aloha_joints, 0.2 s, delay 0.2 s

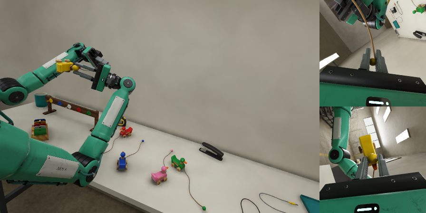R joints 43 1 1 95 121 -98 55, 532 -84 1293, -46 86 24, 14 -20 97, 23. L joints 69 -5 -16 57 -84 88 171, 710 -96 1302, -20 -97 -13, 70 -5 -72, 12. Torso joints 704. Camera -38 -616 1451, 90 25 -35, 33 -93 17
[1.202, -0.088, -0.283, 0.998, -1.475, 1.528, 2.988, 0.11, 0.753, 0.015, 0.015, 1.650, 2.116, -1.717, 0.964, 0.21, 0.704]

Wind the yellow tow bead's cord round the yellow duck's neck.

[1.239, 0.086, -0.667, 1.009, -1.105, 1.325, 3.010, 0.00, 0.753, 0.014, 0.015, 1.650, 2.117, -1.717, 0.965, 0.01, 0.704]
